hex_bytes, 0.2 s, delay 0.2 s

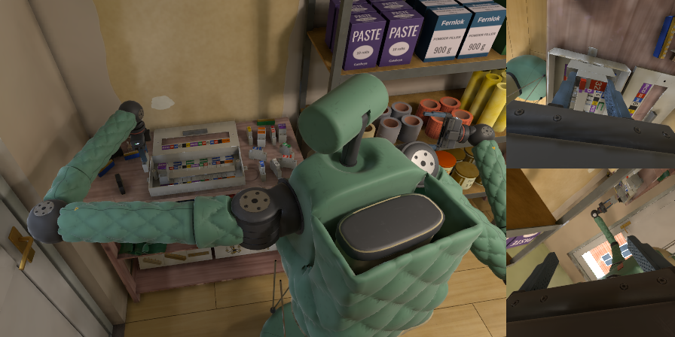R 613 866 1055, -99 -5 13, -10 92 -37, 110. L -461 988 1076, 0 100 0, -16 0 99, 44. Base. Camera 1139, -2 71 71, 100 2 0

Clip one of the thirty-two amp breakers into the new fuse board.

8028007FA8008008000006DA8077F9800800800B59800800800
